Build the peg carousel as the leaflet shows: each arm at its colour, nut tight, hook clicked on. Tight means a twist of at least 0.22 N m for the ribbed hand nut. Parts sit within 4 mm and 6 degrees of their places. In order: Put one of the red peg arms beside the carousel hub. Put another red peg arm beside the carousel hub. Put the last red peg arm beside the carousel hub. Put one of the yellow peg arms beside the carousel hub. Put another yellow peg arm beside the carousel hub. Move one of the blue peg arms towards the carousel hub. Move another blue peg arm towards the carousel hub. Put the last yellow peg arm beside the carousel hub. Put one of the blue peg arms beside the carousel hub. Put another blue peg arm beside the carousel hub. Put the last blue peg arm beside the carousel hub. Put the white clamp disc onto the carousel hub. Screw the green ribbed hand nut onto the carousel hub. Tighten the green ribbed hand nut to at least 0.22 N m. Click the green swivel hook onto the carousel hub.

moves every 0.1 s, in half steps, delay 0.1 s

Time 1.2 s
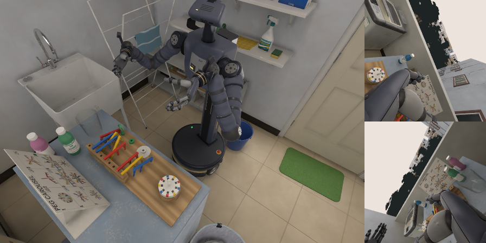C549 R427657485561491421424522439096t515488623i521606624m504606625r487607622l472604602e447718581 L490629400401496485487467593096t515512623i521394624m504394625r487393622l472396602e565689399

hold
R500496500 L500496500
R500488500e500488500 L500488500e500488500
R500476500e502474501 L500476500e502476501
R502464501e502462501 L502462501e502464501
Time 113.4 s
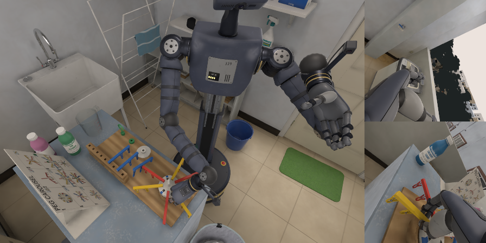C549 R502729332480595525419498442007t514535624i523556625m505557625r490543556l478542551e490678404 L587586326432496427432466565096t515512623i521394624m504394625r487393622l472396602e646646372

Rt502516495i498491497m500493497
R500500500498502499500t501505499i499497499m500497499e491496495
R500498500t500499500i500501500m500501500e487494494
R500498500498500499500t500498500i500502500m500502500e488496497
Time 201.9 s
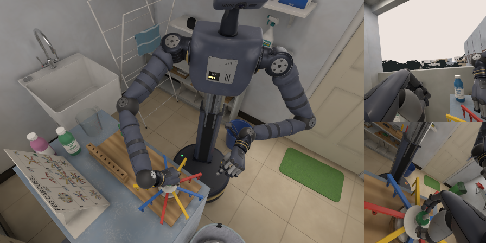C549 R491720348500600500572500569038t515520624i524573625m507573625r490540566l479539559e450649398 L542689345435560454503563577000t521456580i517452625m506456575r490460566l478461560e652677409

R496498499501416502500 L438564557488514469500e457526496
R498498499501458502500 L436562557488516469500
L432558555487516467500
L428554556487514467500
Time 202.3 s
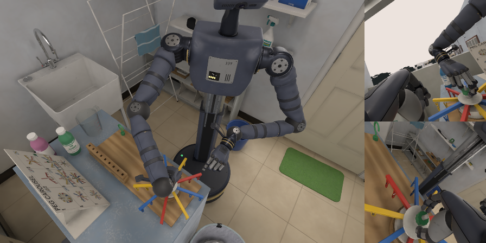C549 R491719348500600500522500597038t515520624i524573625m507573625r490540566l479539559e461646390 L530703357445570454527567569000t521456580i517452625m506456575r490460566l478461560e642683409

L433546552488512469500e441524494
L449536541490510476500e450518492
L468524526494508486500
hold
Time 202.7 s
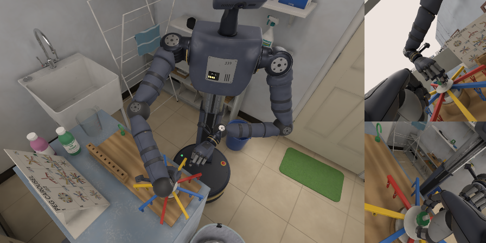C549 R491720348499600500522500598038t515520624i524573625m507573625r490540566l479539559e461647390 L515714368457576451549565558000t521456580i517452625m506456575r490460566l478461560e629689408

hold
hold
L500500500
Rt500504501i500496501m500495500 L497502497
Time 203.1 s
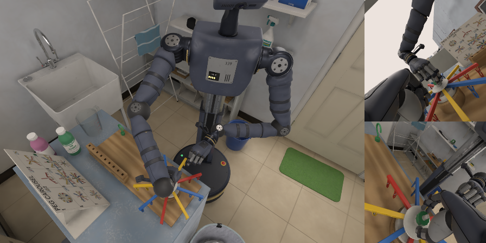C549 R491720348499600500522500598038t515520624i524573625m507573625r490540566l479539559e461647390 L515715369458576451550565558000t521456580i517452625m506456575r490460566l478461560e628689408

R500498500498502499500 L490506491
R500496500499504498500t500504500i500495500m500495500 L487508488
R500498500501506498500t499506500i500493500m500495500 L487508488
Rt499501500i500493500m500499500 L485510487
